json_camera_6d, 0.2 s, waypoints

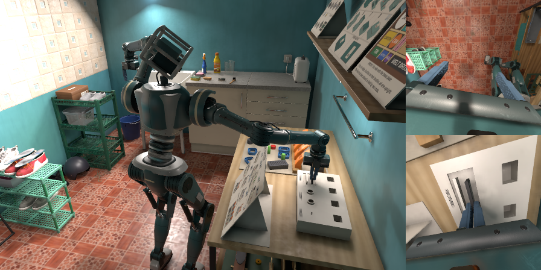R 529 202 1361, 2 90 44, 96 11 -27, 5. L -463 -364 1871, 2 90 43, 87 19 -45, 110. Base. Camera 870, -3 -90 -43
{"right": {"position": [0.529, 0.202, 1.361], "rotation": [0.288, -0.427, 0.857, 0.957, 0.113, -0.265], "gripper": 0.005}, "left": {"position": [-0.463, -0.364, 1.871], "rotation": [0.487, -0.384, 0.784, 0.873, 0.190, -0.449], "gripper": 0.110}, "base": [0.000, 0.000, 0.000]}

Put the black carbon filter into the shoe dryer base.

{"right": {"position": [0.529, 0.205, 1.363], "rotation": [0.287, -0.426, 0.858, 0.958, 0.117, -0.262], "gripper": 0.000}, "left": {"position": [-0.464, -0.364, 1.871], "rotation": [0.487, -0.384, 0.784, 0.873, 0.190, -0.449], "gripper": 0.110}, "base": [0.000, 0.000, 0.000]}
